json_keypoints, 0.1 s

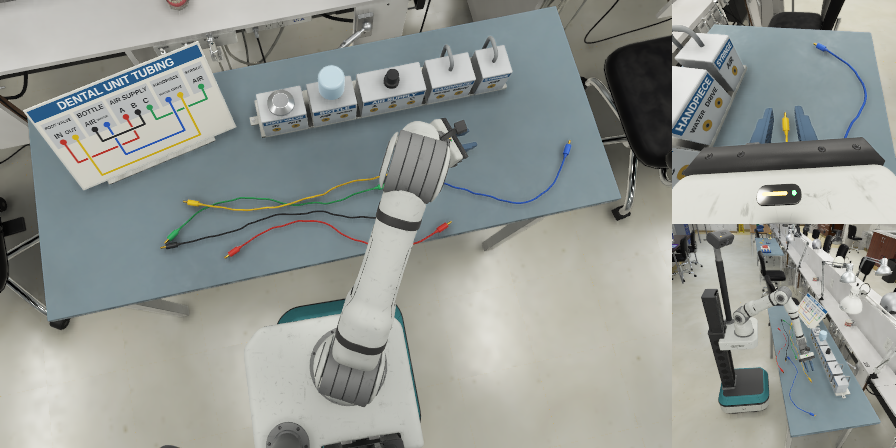R 546 -384 99, 23 -76 -61, -96 -29 1, 30. Base. Camera 108 18 1367, 21 -3 -98, -16 -99 0
{"arm": {"points": [519.0, -292.8, 171.3, 570.3, -376.8, 98.3, 522.5, -391.6, 98.8]}, "base": [0.0, 0.0, 0.000]}

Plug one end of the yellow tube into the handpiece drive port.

{"arm": {"points": [518.7, -293.1, 165.3, 570.4, -376.9, 92.2, 522.5, -391.6, 92.5]}}
